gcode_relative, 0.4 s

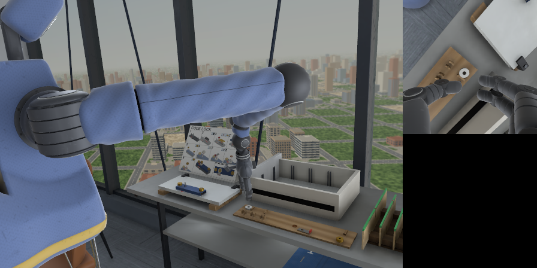R 849 -84 87, 20 10 -97, 65 73 21, 30, tips 0 -27 158, 15 26 160, -15 25 160. Base. Camera -163 -959 684, 64 73 -23, 74 -67 -8

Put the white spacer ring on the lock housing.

G91 G1 X1.9 Y-2.8 Z-27.9 A-7.3 B12.8 C-4.8 S29.7
M100 (base) 0.0 0.0 -0.1
